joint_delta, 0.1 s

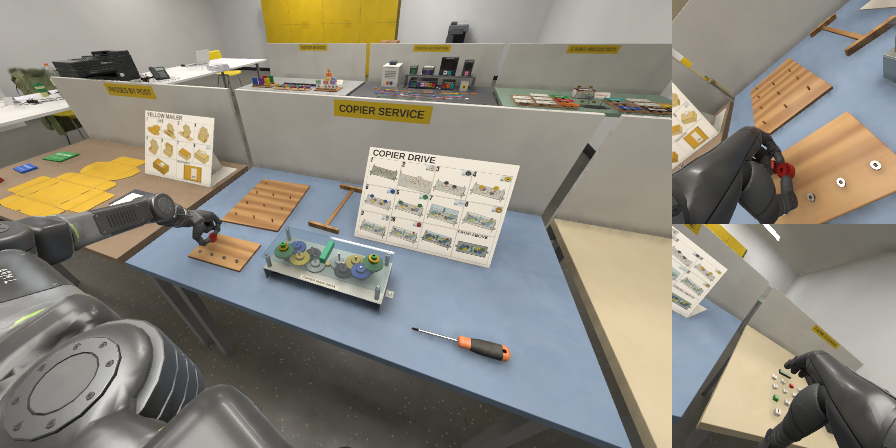R joints -31 64 47 131 58 -53 23, 405 -410 223, 42 2 -91, 91 5 42, 96, tips 15 -12 123, 21 106 124, 4 106 125, -13 107 122, -28 104 102. L joints 93 102 -115 72 110 -31 -19, 300 737 45, 0 0 -100, -93 -36 0, 8, tips 18 -30 107, 18 -62 108, 6 -43 64, -10 -41 57, -22 -41 52. Torso joints 289. Base. Head 37 38. Camera 80 53 589, 60 47 -64, 60 -80 -2

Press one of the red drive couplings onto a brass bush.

R500500499500500500500500t500500500r500500500 L480528581550421450568492t500495497i501507496m500499499r500499499l500499499 B500500500
